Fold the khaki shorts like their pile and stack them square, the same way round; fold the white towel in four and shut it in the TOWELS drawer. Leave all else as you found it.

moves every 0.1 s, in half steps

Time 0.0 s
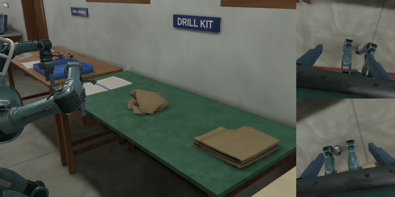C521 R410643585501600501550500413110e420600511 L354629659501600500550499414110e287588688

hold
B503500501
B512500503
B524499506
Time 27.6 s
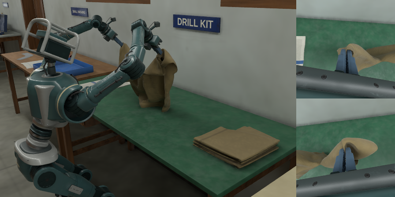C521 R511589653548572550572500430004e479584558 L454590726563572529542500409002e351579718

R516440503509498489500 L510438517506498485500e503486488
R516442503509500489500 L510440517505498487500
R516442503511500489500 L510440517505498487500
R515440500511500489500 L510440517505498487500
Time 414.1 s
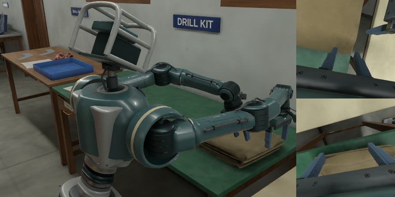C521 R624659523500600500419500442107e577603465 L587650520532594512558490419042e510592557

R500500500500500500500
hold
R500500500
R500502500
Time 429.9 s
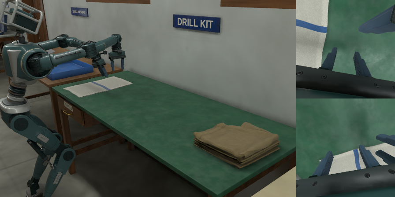C521 R440641769499600500418499443066e406592702 L418649761533594511556490418042e342592799

B500505500
B500504500
hold
hold
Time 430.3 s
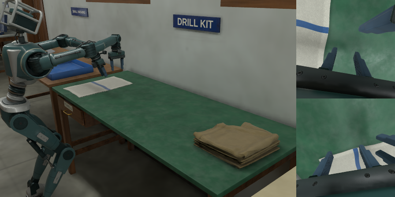C521 R439641770499600500418499443066e405592703 L417650762533594511556490418042e341592801

hold
R494502498 L488500508501506503500
R486504496500500500497 L475502518502514505500
R479506493 L462502527506522507500
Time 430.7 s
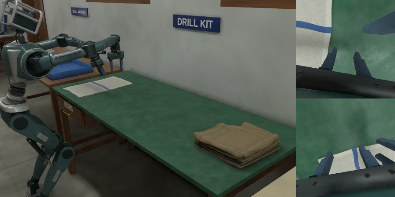C521 R437641769500600500418499443063e406592702 L414650764531595510551492414042e340592804

R473506491500500500496 L454502532507528509500
R472506488 L450502535507530509500
R472508490 L448502536506530511500
R472508490 L447502538508530512500e471488547
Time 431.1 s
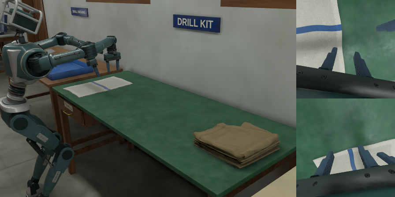C521 R432643767500600500418500443061e407592696 L404650771527596509533499406042e334591815

R472508490500500500496 L449502539509530510500e470486544
R472508490 L449504537507530509500e471492542
R470508489 L448504536506530511500
R470508489 L447504538508530512500
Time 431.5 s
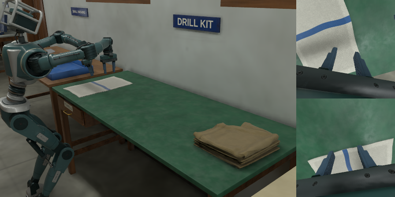C521 R424645765500600500418500443057e408593692 L391651780521598508507507401042e328589825

R472508490500498500496 L447502538508530512500
R472508490 L449502539508530512500
R470510489 L449504537506530511500
R457514488 L444510530505530509500
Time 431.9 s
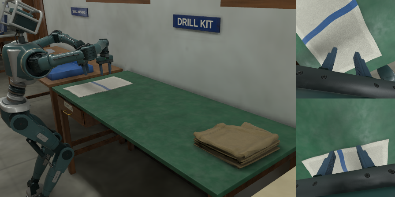C521 R418647762500600500418500443053e408593688 L379652788515598510483512402042e320589833

R442522488500500500495 L440516522501530507500e462500534
R433526489501500498500 L438518519501530507500
R431528488503500499500 L438520517501532507500
R431528488 L438522517499532506500
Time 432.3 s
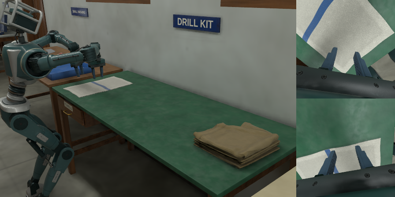C521 R403653760501600501418502443048e408594685 L365656792512599507460512409042e311589841

R431526488500500500496 L438520519499532506500
R429526489501500498500e500498500 L438520519501532507500
R430526490 L438520517501530507497
R431526488501500498500 L438520517499530506500
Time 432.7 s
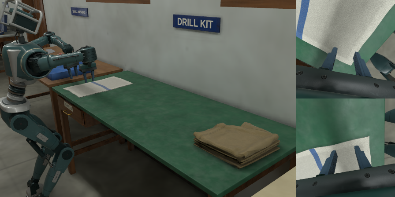C521 R388659757503600502418503443044e408595685 L351660795509599505439510421039e301592848

R431528488501500498496 L438522519499532506500
R429528487 L436522518501532507500e453506519
R433526489 L440518518501530507500
R446522490502500501500 L452514515499524506500
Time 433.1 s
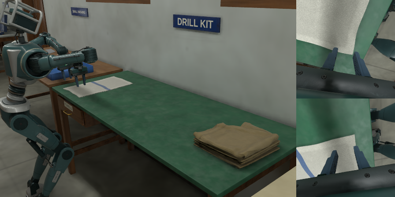C521 R375664755504600502418505443040e408597689 L339664799506600504423507436039e290594852

R461516494 L465512511500518504500
R480508496500500500500 L481506505501510503500
L495502502
R500500500
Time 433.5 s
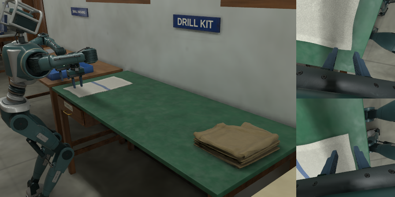C521 R369666754504600503418505443040e408598691 L334666800504600503418505443039e286595854

hold
hold
hold
R500510500501498498497 L496510498500496500500
R501522498501498498496 L492522499501494498497
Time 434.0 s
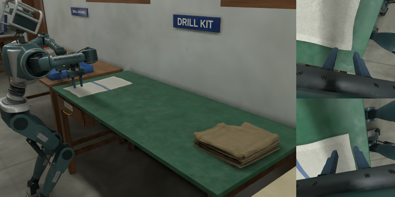C521 R370667754504600503419505442037e408599691 L334667800504600503419505442039e286596854

R502536496501496498500 L488536497499490497500
R504544495501496498500 L486544496499488497500
R502548494501496498500 L486548498501490498500
R502546496 L490548498501492498500
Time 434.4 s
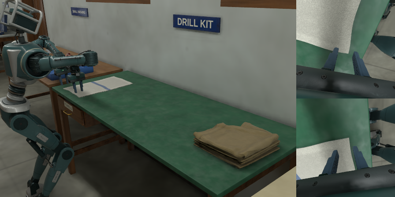C521 R370676753506600504420507440036e409604691 L332676799505600504423507436036e286601854

R499536497 L494540498
R500526500 L496530498
R500514500 L500516500
hold
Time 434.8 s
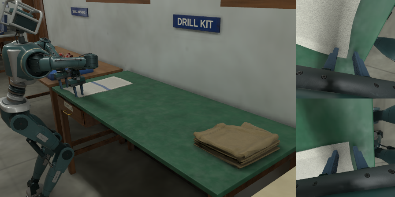C521 R370682753506600504420507440036e409607692 L331682799506600504425507435036e286605854

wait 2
L500500500
R500504500 L500502500
R500506500 L500506500
R500506500 L500506500
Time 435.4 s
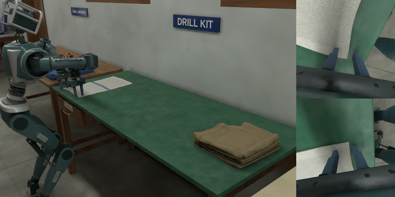C521 R370682753506600504420507440036e409608692 L331683799506600504425507435036e287606854

R500506500 L500506500
R500506500 L500506500
R500504500500500500494 L500506500500498500494
R502504501
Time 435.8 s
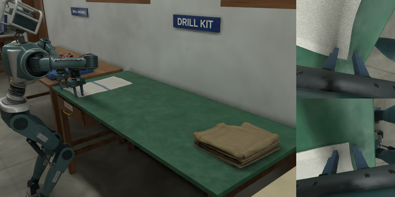C521 R370683753506600504420507440036e409608692 L331684799506600504425507435036e287606854

hold
R500504500500500500497
R500506500500500500490 L500506500
hold
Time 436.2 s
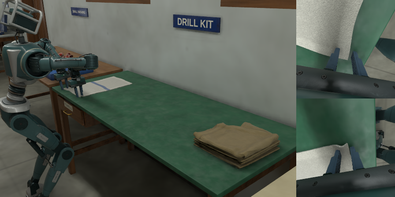C521 R370683753507600505420508440022e409608692 L331684799506600504425508434031e287606854

R499504497499500502503 L500506500499500502495
hold
R502506501
L498506499497500501497
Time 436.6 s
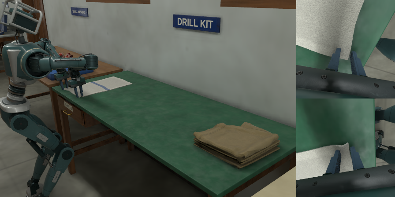C521 R370683753506600505420508440025e409608692 L331684799506600505425508434026e287606854

hold
hold
R502504501500500500494 L498506499499500502496
hold
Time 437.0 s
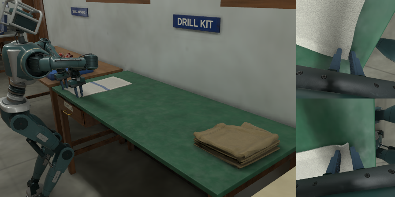C521 R370683753506600505420508440025e409608692 L331684799507600504425508434021e287606854

R502506501
hold
R501506498497500501493 L497506501499500502493
L499506502
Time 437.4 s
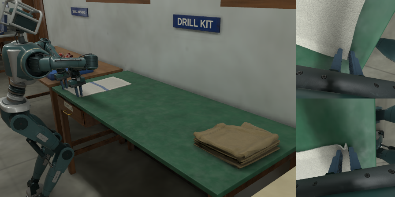C521 R370683753506600505421508440016e409608692 L331684799507600504425508434017e287606854

R502506501
hold
R502506501500500500493 L499508502499500502493
hold
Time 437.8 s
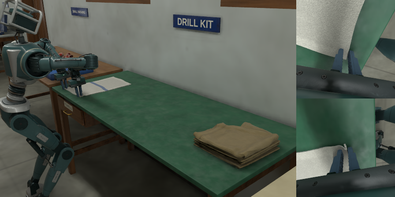C521 R370683753506600504421508440013e409608692 L331684799506600504425507434013e286606854

R504506500 L501506503
hold
R504506502499500502494 L501506503500500500494
L501506503
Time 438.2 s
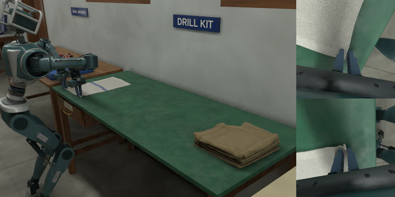C521 R371683754506600505421508440010e409608692 L331683799506600504425507434009e286606854

R503506499 L503508503
hold
R502506501500500500495 L501506503501500503495
hold
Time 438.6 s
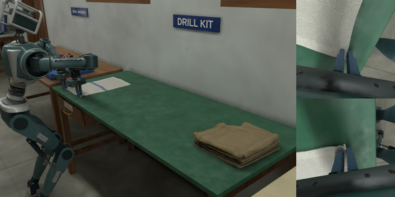C521 R371683754506600505421508440008e409608692 L331683799506600504425507435007e286606854

hold
L501508503
R503506499 L501506503
hold
R503506499498502499490
hold
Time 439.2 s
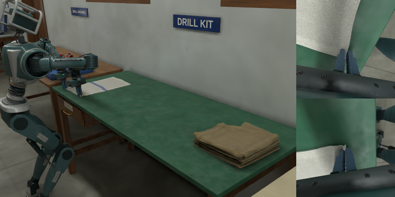C521 R371682754506600505421508440004e409608692 L332683799506600504425507435007e287606854

hold
hold
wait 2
R501498498499500502500 L499498502499498502500
R499486497498498504500 L499486502
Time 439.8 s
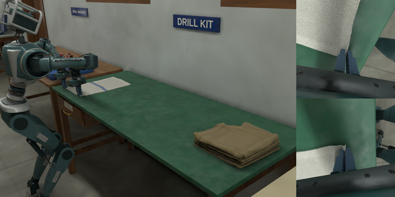C521 R371682754505600504421507440003e409608692 L332682800506600504425507434004e286605854

R499470497497498503500 L497472501498498504500
R497460497497498503500 L496462498498498506500
R497464497497498503500 L498466499498498504500
R499476497 L500474500499498502500
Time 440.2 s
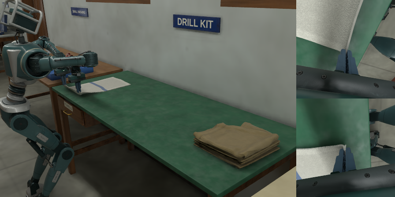C521 R370675753503600502421504438003e409604690 L331675799503600502426504433003e285602855

R500486500499500502500
L500496500
L500500500499500502500
hold
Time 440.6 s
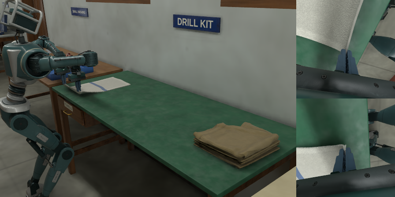C521 R370673753502600502421503438003e409603690 L331674799502600502426503433003e285601855

hold
R500486500 L500484500
R500468500497500501500 L500466500
R500448500 L500448500499500502500
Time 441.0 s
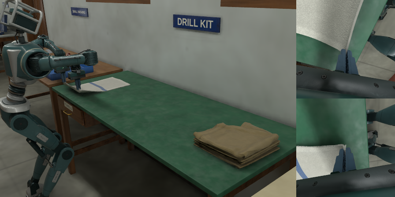C521 R370668753502600501421502438003e409601690 L331669799502600502426503433003e284599855

R500434500497500501500 L500434500
R498428499 L500428500498502504500e491460496
R498428499498502504500 L498428499e489458495
R500428500 L500426500e489462495
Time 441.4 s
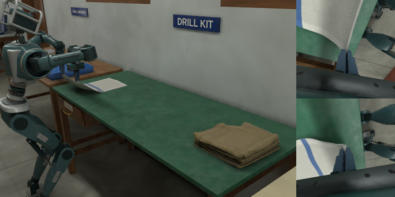C521 R370655753501600501421501439003e408594688 L331655799501600501425501434003e282591854

R502428501 L503426499499500502500e491468496
R501426503 L502426501e492468494
R499428502 L502428501e492468492
R502428501 L502428501e492468492
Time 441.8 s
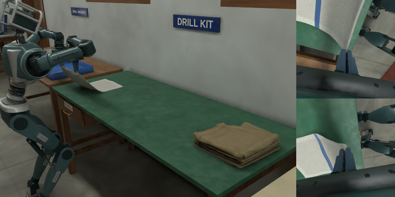C521 R370639753500600500421500439003e406586687 L332639800500600501425501433003e280584852

R502430501498502499500 L500430500500502500500e493470491
R500442500 L502444501
R500460500 L502460501
R502480501 L500478500
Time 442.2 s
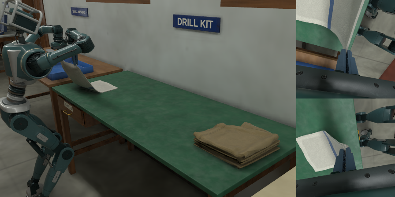C521 R370625753500600500420500440003e405580687 L332626800501600501425501434003e279579851

hold
hold
hold
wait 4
B498500500
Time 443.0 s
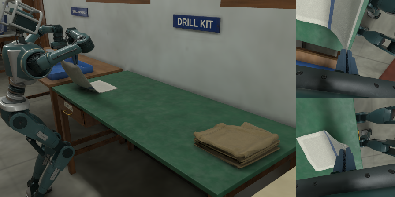C521 R370625753500600500420500440003e404580687 L332625800500600501425501434003e279579851

B489500500
B474499500
B460498500
L497498497500500500500 B455498500
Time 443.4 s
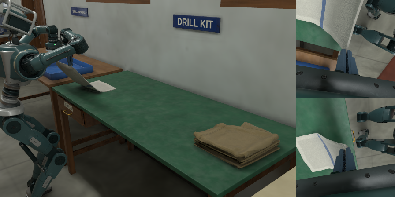C521 R360625746500600500420500440003e397580681 L322625792500600501425501434003e271579845

B461498500
B475499500
hold
R504502502499500502500
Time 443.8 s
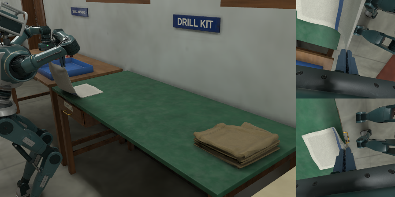C521 R352625740501600500420500440003e387580674 L314625787500600501425500434003e262579838

hold
hold
hold
hold
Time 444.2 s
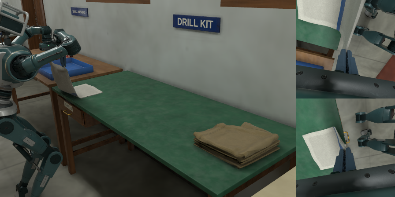C521 R353625740500600500420500440003e387580674 L315625787500600500425500434003e262579838

L500500500
hold
hold
hold
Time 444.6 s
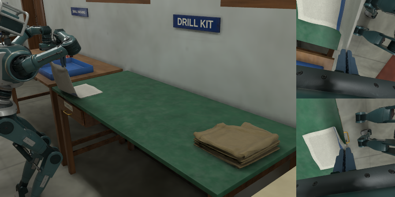C521 R353625740500600500420500440003e387580674 L315625787500600500425500434003e262579838

hold
hold
hold
hold
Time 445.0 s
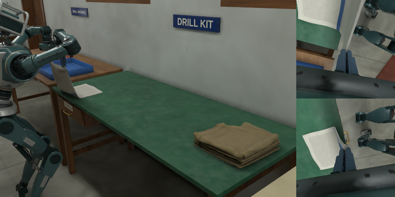C521 R353625740500600500420500440003e387580674 L315625787500600500425500434003e262579838

hold
hold
hold
hold
